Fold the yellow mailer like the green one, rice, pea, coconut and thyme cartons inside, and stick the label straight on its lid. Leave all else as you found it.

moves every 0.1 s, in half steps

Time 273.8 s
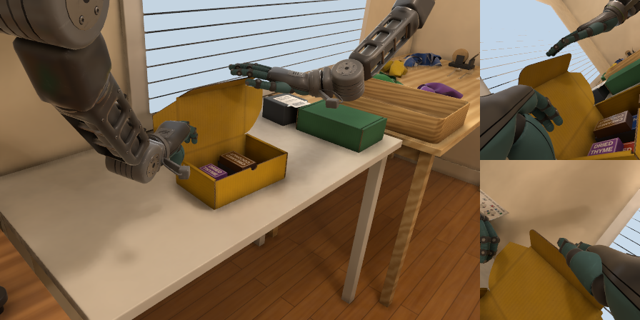C527 R517582487439576522425435515029t555604574i526643597m504653602r483644598e619510526 L474602451512579560483561423067t515494624i521412625m503412625r487412622e458508349

R535480585492514498500 L455504499496474499500
R529488592492514498500 L451504498496472499500
R519498594493512496500 L449504497496472499500
R515506593495512497500 L451504498498472502500
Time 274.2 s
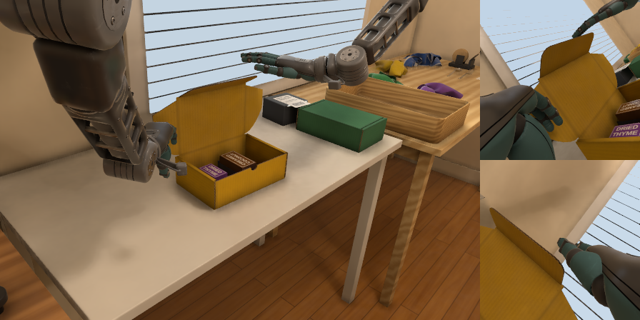C527 R523579506443579523426438526029t555604574i526643597m504653602r483644598e621500538 L464603450502581559499559419067t515494624i521412625m503412625r487412622e465508347

R506516593497510497500 L451504498498472502500
R501528590497508497500 L451504498496472499500
R495538587497508495500 L451502500496474499500
R492546582497508495500 L451502498496474501500
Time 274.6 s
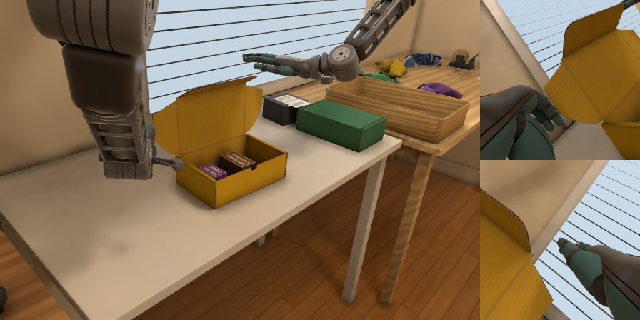C527 R524584526446581524426441533029t555604574i526643597m504653602r483644598e619496545 L453603449490582556516557419067t515494624i521412625m503412625r487412622e473509347

R493560572497508493500 L451504498496472501500
R494572556497510493500 L451504498496472499500
R504578519497510493500e486548472 L449504499496472499500
R513574486497510493500e488548463 L454502496496474501500
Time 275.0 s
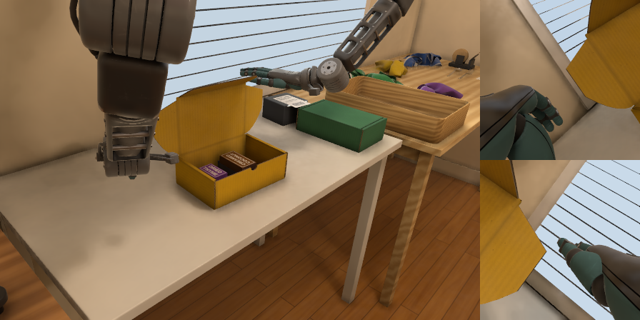C527 R523599537451583526426445539029t555604574i526643597m504653602r483644598e616503543 L442604448480584550532554422067t515494624i521412625m503412625r487412622e481511349

R512548480497508495500 L472502498498484502500
R506518489
hold
hold
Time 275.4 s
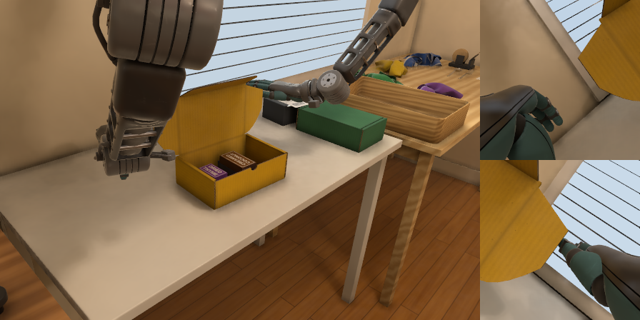C527 R525605534454585526427447542029t555604574i526643597m504653602r483644598e615507539 L438605448476584548537554424067t515494624i521412625m503412625r487412622e485513350

hold
hold
Lt505498501i500497500m501499500
Lt532481499i501488498m500489501r500495500
Lt552455486i503465488m500468498r499483499
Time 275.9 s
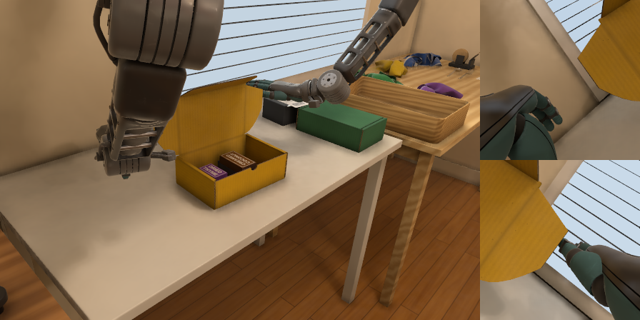C527 R525605534454585526427447542029t555604574i526643597m504653602r483644598e615507539 L439605448476584548537554424067t526490625i521407625m504409626r487411622e485513350

Lt548434468i505455477m500448486r497466492
Lt516426455i504462476m501455482r496453478
Lt488443461m501474484r496464479
Lt480469480i501492492m500490491
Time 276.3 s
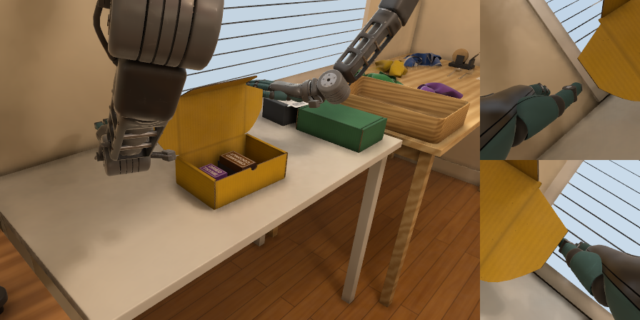C527 R525605534454585526427447542029t555604574i526643597m504653602r483644598e615507539 L439605448476584548537554424035t569407580i526359600m504354610r483362604e485513350

Lt492491494m500492492r499493493
Lt495497499
L503500513
L510504537
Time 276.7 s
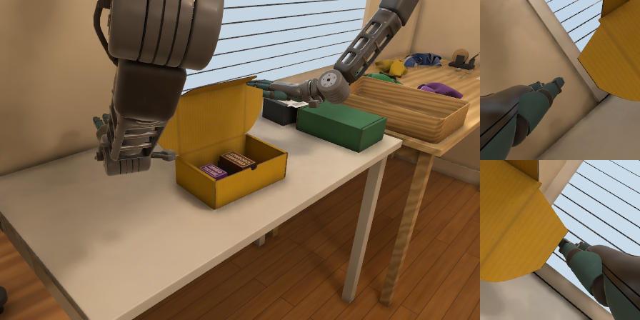C527 R525605534454585526427447542029t555604574i526643597m504653602r483644598e615507539 L439605448476584548537554424030t557397574i526357597m504347602r482355597e485513351

R502498502500502500500 L516504559
R503498505 L519506563500502500500
R510500494500502500500 L520506541
R519504480 L526506504
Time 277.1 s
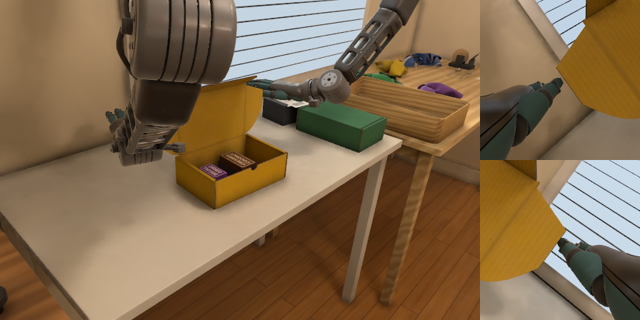C527 R525605535454585527427447543029t555604574i526643597m504653602r483644598e615507539 L442606460476584548536554424030t556396574i526357597m504347602r482355597e488519356

R528506467 L530506474
R528508465 L530506466
R528508467t499500500 L527506469
R528508467t501500500 L530508468
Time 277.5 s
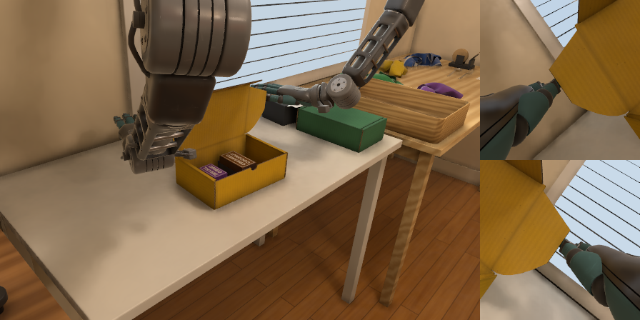C527 R531606528454585527427447543029t554604574i526643597m504653602r483644598e617507536 L448607454476584548536554424029t556396574i526357597m504347602r482355597e492516354

R528508465500506500500 L532508468500494500500
R525508462500516498500 L532510474500484500500
R519508459500524498500 L539510480500476498500
R511508457500528500500t503499500 L542508485500472500500
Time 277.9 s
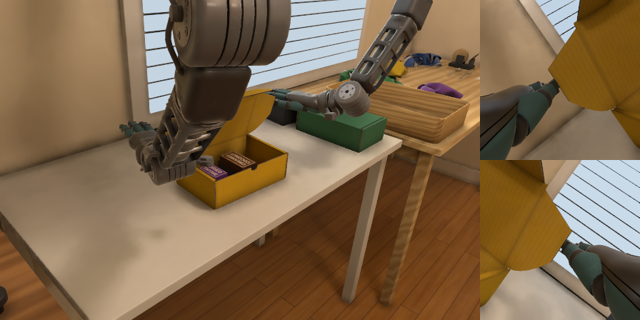C527 R537608521457585531432447551028t552605574i526643597m504653602r483644598e618509528 L455609448472584546544554428028t552395574i526357597m504347602r482355597e502513356

R501506455502526500500 L544504493500472502500
R492502453502520498500t505498500 L547500502498478502500t507502500
R485498456503514497500t508497500e491520457 L545498510498488502500t508503500e548490525
R477494462t506498501 L541496517t508503500e522494511
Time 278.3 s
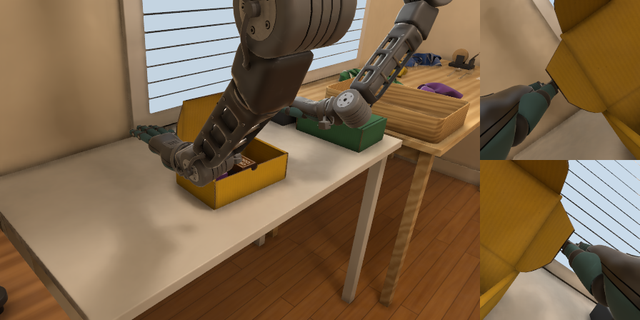C527 R536608511462585537441447560028t552605574i526643597m504653602r483644598e617514517 L464609447466585541555553436029t554395574i526357597m504347602r482355597e517511362

R477494473t507497501 L531496517500498502500t505502500e511498506
R486498487 Le505498503
Rt501500500 Lt505502500
R498500500500500500500t503499500
